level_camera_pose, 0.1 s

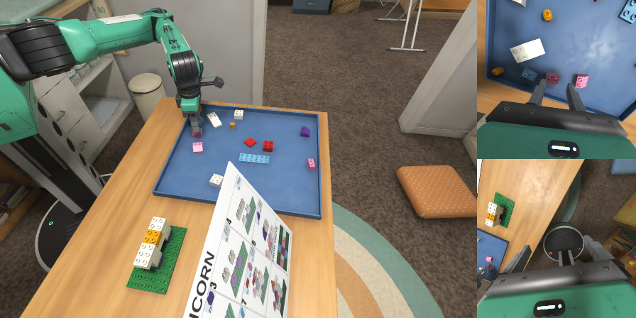R -506 296 138, 0 100 0, -87 0 -49, 110. L -159 552 622, 0 100 0, 2 0 -100, 43. Base. Camera 1398, -2 77 64, 100 3 0
R373574284500600500413500451110 L460638406500600500502500400043 B500500500

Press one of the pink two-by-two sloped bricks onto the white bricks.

R374574284 L460639408500600500506500400043
